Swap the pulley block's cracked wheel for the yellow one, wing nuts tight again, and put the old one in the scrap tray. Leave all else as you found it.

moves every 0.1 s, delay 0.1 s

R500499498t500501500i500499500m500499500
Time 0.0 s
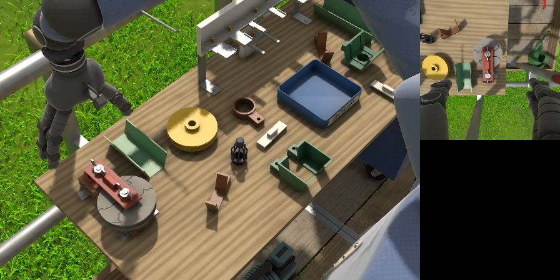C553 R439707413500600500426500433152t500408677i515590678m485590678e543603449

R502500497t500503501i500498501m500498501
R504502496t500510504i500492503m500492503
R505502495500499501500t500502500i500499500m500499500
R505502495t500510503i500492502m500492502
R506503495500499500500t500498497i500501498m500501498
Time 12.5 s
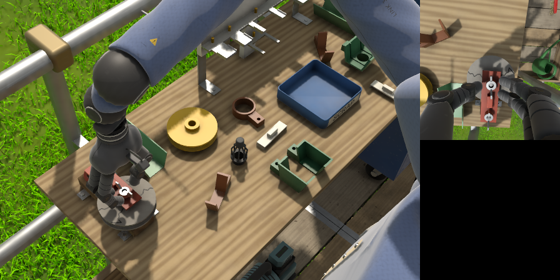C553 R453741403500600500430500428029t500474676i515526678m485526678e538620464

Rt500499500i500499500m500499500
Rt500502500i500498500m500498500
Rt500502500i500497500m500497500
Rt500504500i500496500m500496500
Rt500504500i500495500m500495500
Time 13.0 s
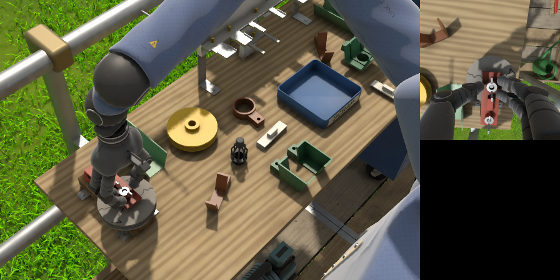C553 R453742403500600500430500428022t500478676i515522678m485522678e538621464

Rt500504500i500495500m500495500
Rt500504500i500495500m500495500
Rt500504500i500495500m500495500
Rt500499500i500500501m500495500
Rt500501500i500499500m500499500
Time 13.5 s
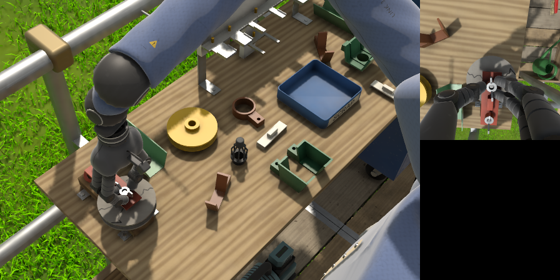C553 R453742403500600500430500428014t500481677i515518679m485517678e538621464

Rt500505498i500496498m500497498
Rt500509497i500494497m500496498
R500498499t500506498i500495498m500496498
R500492499t500506498
R501485498m500495499e505491497
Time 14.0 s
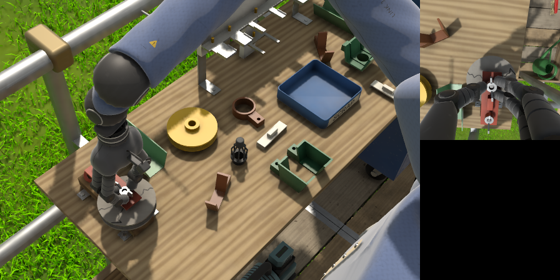C553 R453741403500600500430500428012t500482676i515517678m485516678e538620464

R509482491t500506498e508488497
R519484483i500495499e509490499
R529491475i500494498m500495498e508494501
R536501469t500507498e504498502
R536515468m500494498
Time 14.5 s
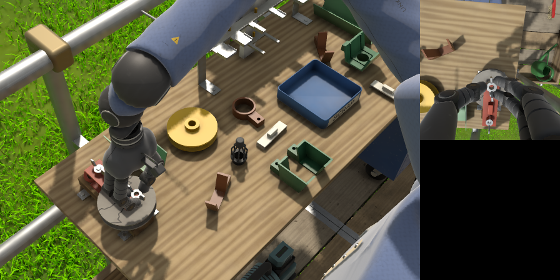C553 R465736393499600500430500428012t500482676i515517678m485516678e543615463

R531527472t500508497i500493498m500494498
R521539481
R511545489t500509497m500493498e480526504
R504542495e482525503
R501534498e486522504
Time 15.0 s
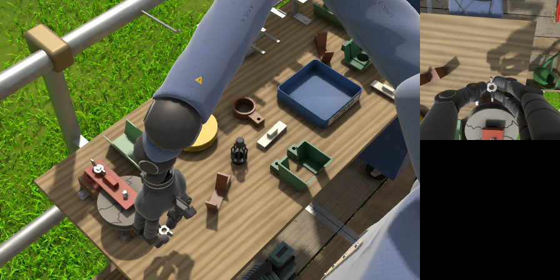C553 R475756385500600500430500428011t500483676i515517678m485516678e534626464

R501526499
R501518499t500506498i500494498m500494498
R500508499t500502499i500498499m500498499
R500500499t500499500i500501500m500501500
Rt500498500i500502500m500502500
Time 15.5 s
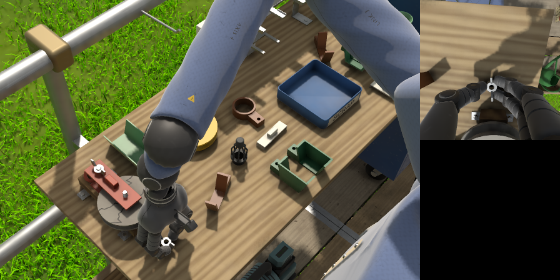C553 R475764385500600500430500428013t500482676i515517678m485517678e531631465

Rt500497500i500503500m500503500
Rt500496500i500504500m500505500
Rt500494500i500505500m500506500
Rt500494500i500503500m500504500
hold
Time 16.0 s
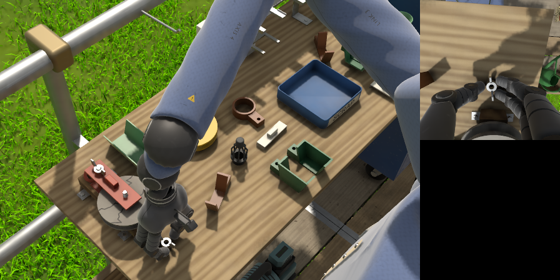C553 R475764385500600500430500428024t500476676i515522678m485523678e531631465

R500494499t500499500
R500484499t500501500
R500470499t500499500i500503500m500502500
R499458498e518474497
R494452501e519471494
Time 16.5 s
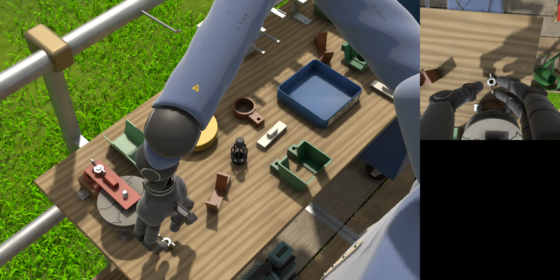C553 R475753385499600500430500428028t500474676i515524678m485524678e536624465

R484450506e517474493
R471459513t500497500i500503500m500503500e510482492
R459474519e499491490
R451487522e490499489
R448495523e483505487
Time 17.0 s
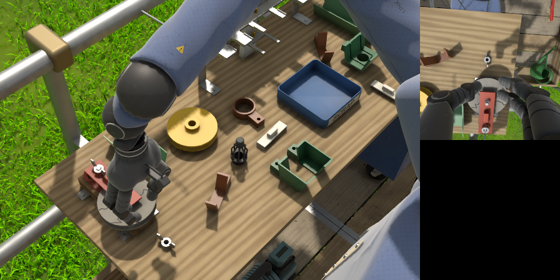C553 R458735393500600499430500428034t500471676i515528678m485527678e539615460

R448499524t500497500i500503500m500503500e481507486
R449500524e479508484
R451501523e478509484
R454504522e478512484
R465509516
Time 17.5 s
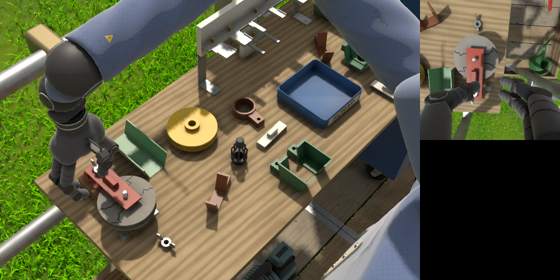C553 R431735407501600499430500428040t500468677i515530678m485530678e528619451

R484514507
R504512498
R522505492
R528498499
R525497515e520495521
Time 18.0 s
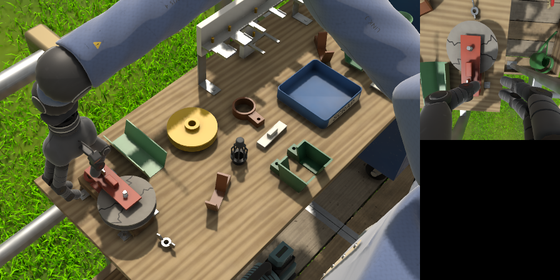C553 R434739407500600500430500428039t500469676i515531678m485530678e529621454

R512499527
R493500530
R477500520t500497501
R468500502
R473499483e478504476
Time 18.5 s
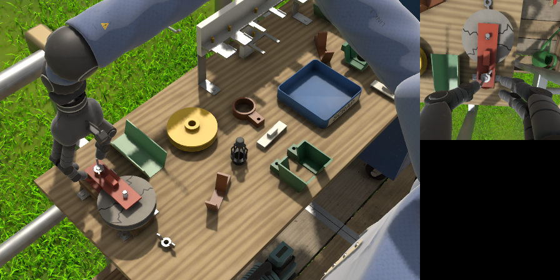C553 R429739418500600499430500428041t500467677i515531678m485530678e529623455

R486499469
R505498469
R523499477t500502500
R531499493
R530499512t500502500e521496523
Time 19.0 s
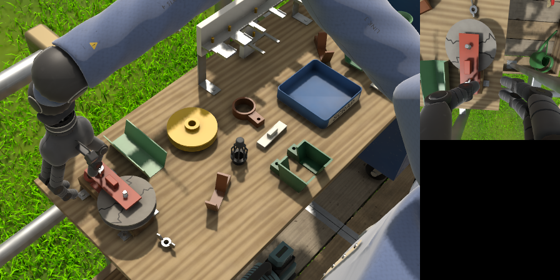C553 R433739407500600501430500428040t500468677i515531678m485530678e528621454

R517499526
R498499531t500499500
R481499523
R469499508t500498500
R471499489
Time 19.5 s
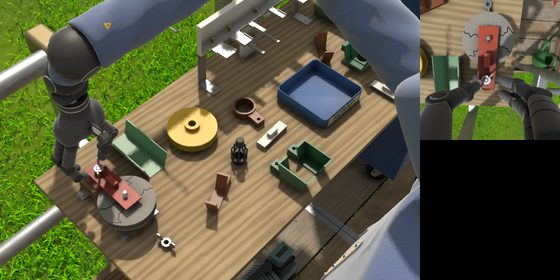C553 R430739418500600499430500428040t500468677i515531678m485530678e529622456

R481499473e481503477
R499499468t500501499
R518498472
R529499487
R532499507
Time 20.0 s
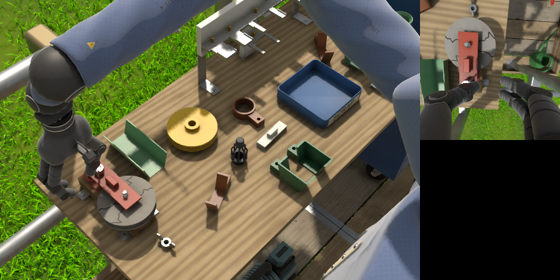C553 R432739406500600501430500428039t500469676i515531678m485530678e528622453

R521499523e520497522
R504499531
R486499526t500498501
R472499513t500498501
R469500495
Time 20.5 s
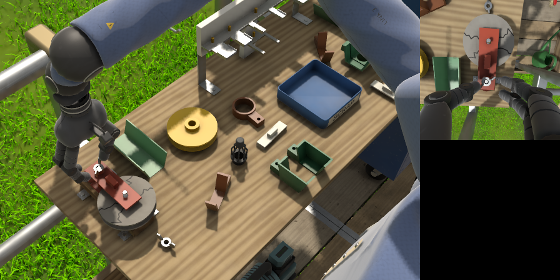C553 R431739418500600499430500428041t500467676i515531678m485530678e530622457

R477499477
R494499468e488500483
R513498469
R526498482
R532499501t500501500
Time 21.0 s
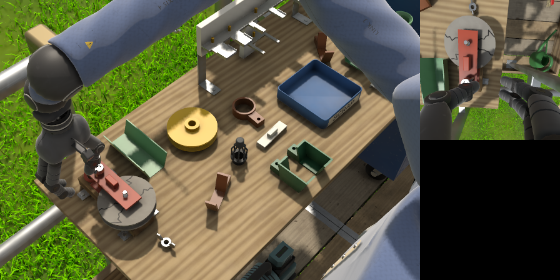C553 R431739406500600501430500428040t500468677i515531678m485530678e527621452

R525499519
R510500530
R492500529e502502505
R475499518
R469498499
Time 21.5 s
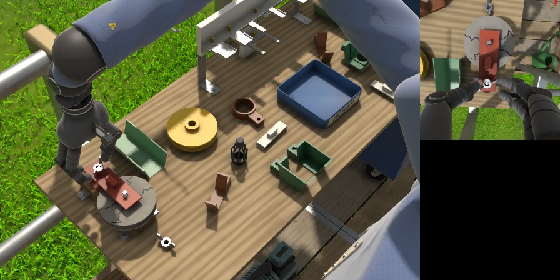C553 R432739419500600499430500428040t500468677i515531678m485530678e531622457

R473499481
R487499470
R507499468e495498492
R523499478
R532498495
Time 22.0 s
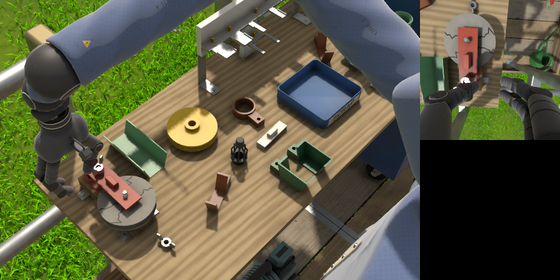C553 R430739407500600501430500428040t500468677i515531678m485530678e526622451

R528499513
R516499528
R497499529e507502509
R480499519e492503493
R477499507
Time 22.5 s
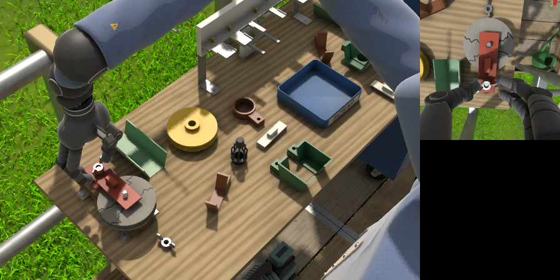C553 R433738418500600499430499428040t500468677i515531678m485530678e532621458

R487499501
hold
hold
hold
R507500499t500502499i500498499m500498499
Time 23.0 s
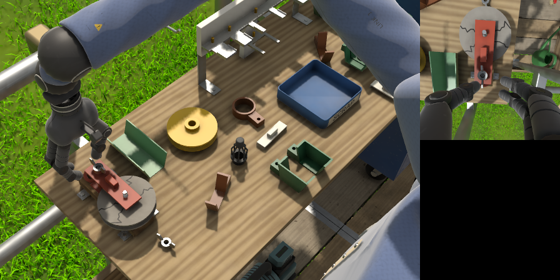C553 R430738418500600500430500428040t500468677i515531678m485530678e530622456

R514501500t500505499i500495499m500495499
R516501501t500501500i500499500m500499500
R514502501t500503500i500497500m500497500
R510503500i500498500m500498500
R506504499t500501500i500499500m500499500
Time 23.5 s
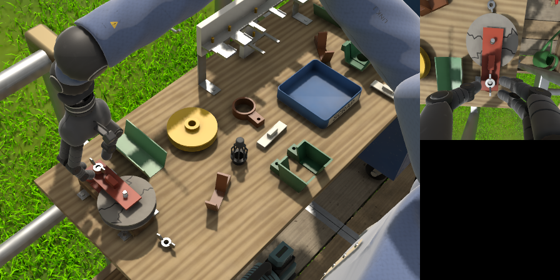C553 R437740419500600500430500428033t500472676i515527678m485527678e534622461

R502505499t500504499i500497499m500497499
R500505499t500504500i500495500m500495500
R500503499
Rt500498501i500501501m500501501
Rt500503500i500498500m500498500
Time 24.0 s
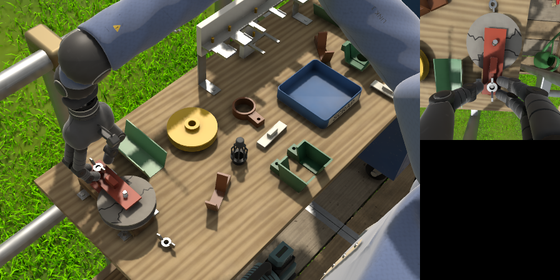C553 R438742419500600500430500428025t500476676i515523678m485522678e534623462

Rt500502500i500497500m500497500
Rt500504500i500495500m500495500
Rt500504500i500495500m500495500
Ri500495500m500495500
Rt500504500i500495500m500495500
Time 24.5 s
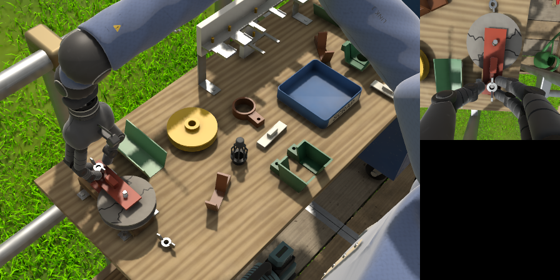C553 R438742419500600500430500428016t500480676i515519678m485518678e534623462

Rt500504501i500501500m500500499
Ri500501500m500501500
Rt500501499i500497499m500497499
Rt500503497i500492497m500493498
Rt500507496i500490497m500490497
R500498499
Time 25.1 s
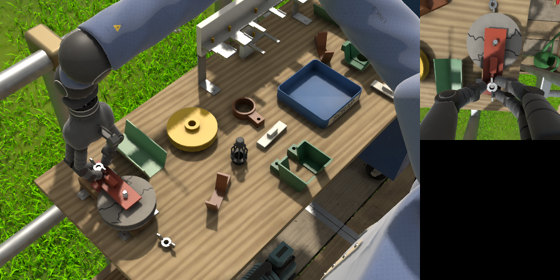C553 R438742419500600500430500428013t500482676i515517678m485517678e534623462

R501491500
R502485498i500493498m500493498
R510482491e508488498
R520483482t500506498i500495498m500494498
R531489472t500504498m500496498
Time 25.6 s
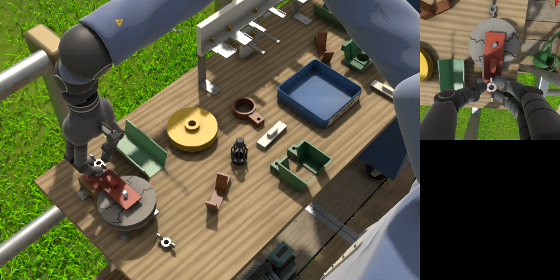C553 R441736417500600500430500428011t500482676i515516678m485516678e538618462

R538496465t500505498m500495498e512495506
R541499463e511495505
R542499462t500507498e509496505
R543500462t500508497i500494498m500494498e506498504
R543500462e505498503
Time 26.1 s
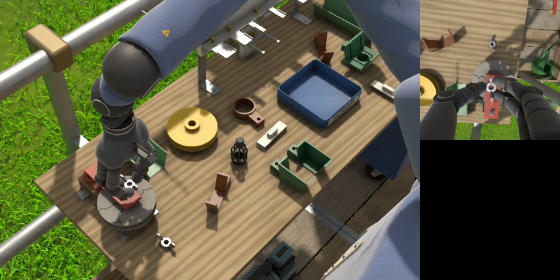C553 R462735398499600501430500428012t500482676i515516678m485515678e544615464

R542501462e503499501
R542503462e499500499
R539513465e493505499
R534524469
R524538478
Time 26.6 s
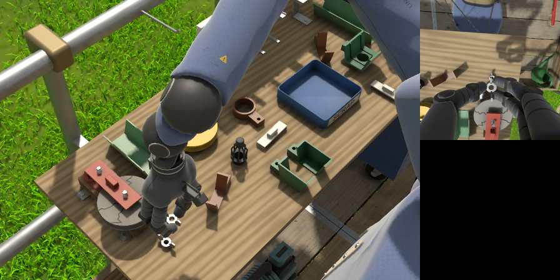C553 R484739379499600501430500428011t500482676i515516678m485515678e542615463

R513547487e474529501
R505545494e477528501
R501537497
R501527498
R501518499t500506498i500496499m500495499
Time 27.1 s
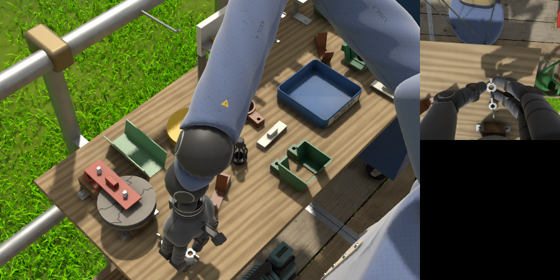C553 R489761375500600500430500428011t500482676i515516678m485515678e530629463

R500508499t500502499i500498499m500498499
R500501499t500499500i500501500m500501500
Rt500498500i500502500m500502500
Rt500497500i500504500m500504500
Rt500496500i500504500m500504500
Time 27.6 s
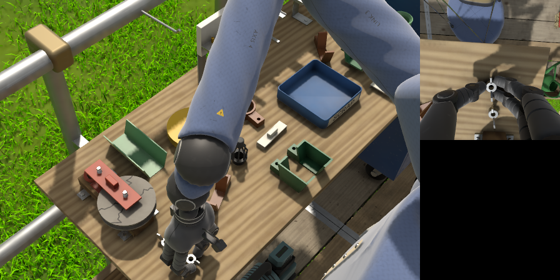C553 R489764375500600500430500428014t500480676i515517678m485516678e529631463

Rm500504500
Rt500497500i500503500m500503500
R500495499t500497500m500503500
R500485499i500502500
R500472499t500499501i500500501m500501500e514481500
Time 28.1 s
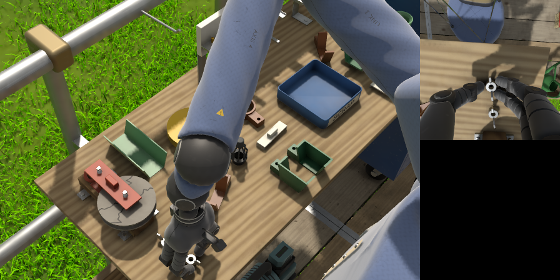C553 R489763375500600500430500428022t500476675i515521678m485521678e530629463

R500460499t500507498i500494498m500494498e520474499
R496453502t500500501i500501500m500501500e524473500
R488452508t500509497i500493497m500493498e525475502
R478458516t500499501i500502501m500501501e522480502
R468471525t500504499i500497500m500498500
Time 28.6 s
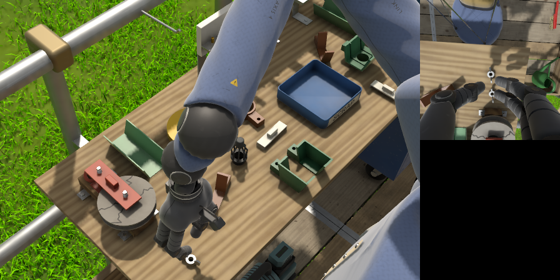C553 R485741377499600500430499428015t500481675i515518676m485518676e543615463

R461484531t500498502i500502502m500501502
R457493533t500503500i500498500m500498500e500502502
R457498533t500511496i500491497m500491497e496503499
R457500533t500501500i500498500m500498500e493504498
R458500533t500497502i500502501m500502501
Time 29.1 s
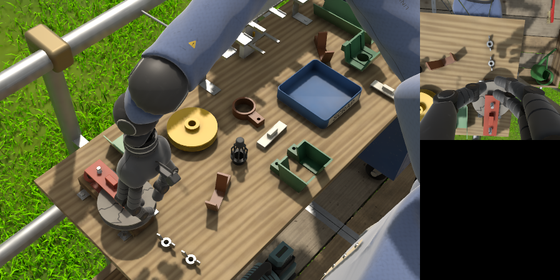C553 R464735395501600499430500428005t500487674i515514676m485514676e543615463

R459499533
R465501528
R475505519e491505496
R485506510
R494503503
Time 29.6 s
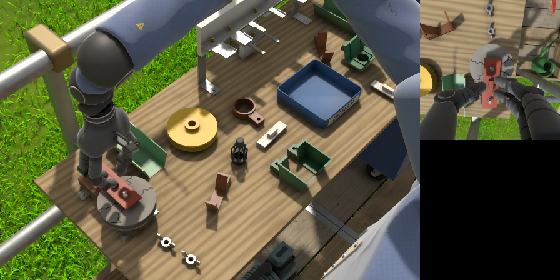C553 R447736409501600499430500428014t500481677i515518678m485518678e539618462

hold
R500499499
hold
R499502498
R499509497
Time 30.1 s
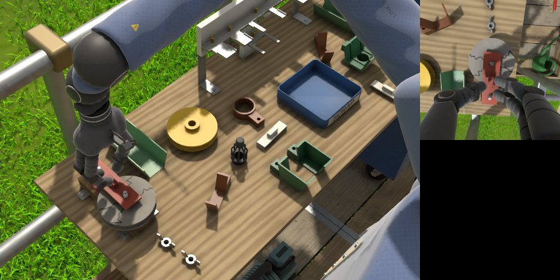C553 R445736411500600500430500428014t500481677i515518678m485518678e538619462

R499515497
R499516498
R500512499t500505500i500496500m500496500
R501505499
Rt500501500i500495500m500496500
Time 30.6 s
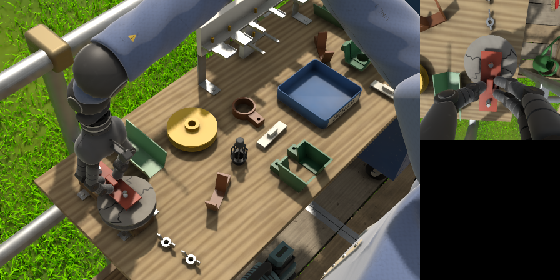C553 R445743410500600500430500428012t500482677i515517678m485517678e535622463

R500501498t500503498i500498499m500498499
Rt500510496i500493497m500493497
Rt500517493i500489495m500488495
Rt500518492i500487495m500487495
R500500499t500518492m500486494
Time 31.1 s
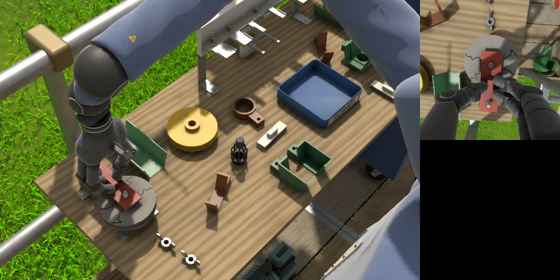C553 R445743410500600500430500428009t500484676i515515678m485516678e535623463

R500496499i500486494
R500490499
R500484498
R500481498e506489496
R506480496
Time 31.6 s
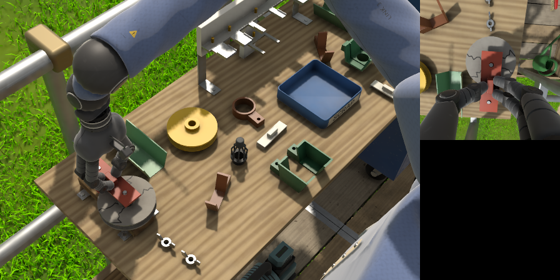C553 R445738410500600500430500428008t500484676i515515678m485515678e537619462

R518481491
R532485485
R545492481e521493513
R552497477e522494514
R554499476500499500500e521496514
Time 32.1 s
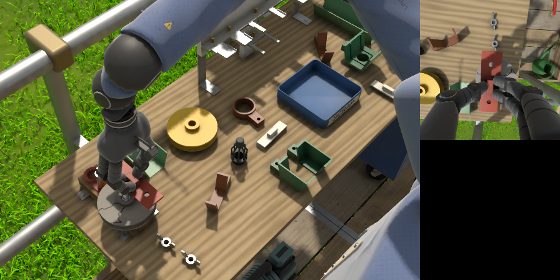C553 R464733402499600500430500428008t500484676i515515678m485515678e547614466

R554500476e519497512
R553500476500500499500e516497511
R552505477e512500510
R549516478e504507510
R539531482e494516509
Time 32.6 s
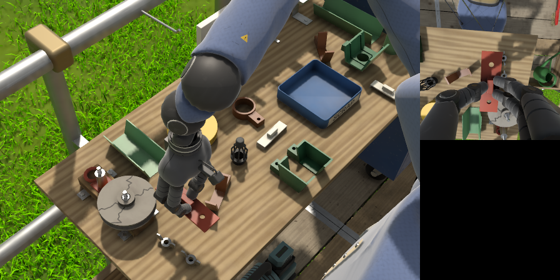C553 R492736390498600501431500428008t500484676i515515678m485515678e555613471

R525544488e482525508
R512549493e475531507
R504544497e476530506
R501534499e483524505
R501523499e489518504
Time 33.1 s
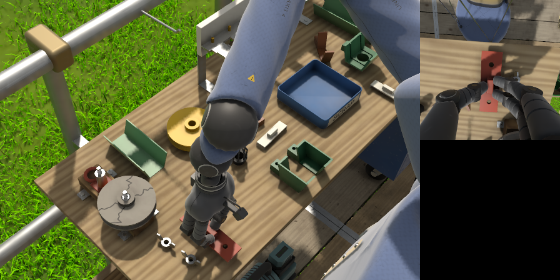C553 R499760387499600501431500428008t500484676i515515678m485515678e543627474

R501514498t500509496i500492497m500492497e493512503
Rt500501500i500499500m500499500e498505502
Rt500498500i500501500m500501500
Rt500497500i500503500m500503500
Rt500496500i500504500m500504500
Rt500492500i500508500m500508500
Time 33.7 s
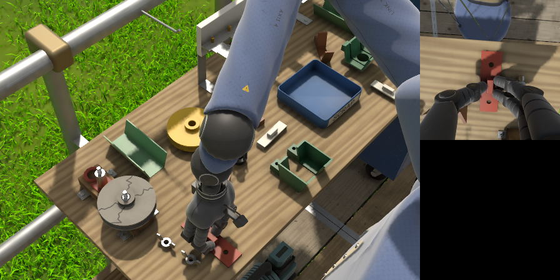C553 R499763387499600501431500428012t500483676i515517677m485517678e541629474

Rt500487501i500513500m500512500
Rt500486501i500513500m500513500
Rt500493501i500512501m500512501
Rt500499500i500506501m500507501
Rt500502500i500499501m500499501
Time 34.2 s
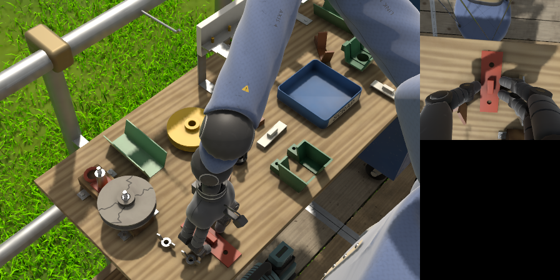C553 R499764387499600500431500428040t500469676i515531677m485531678e541629474

Ri500496500m500496500
Ri500496500
hold
hold
R500491499
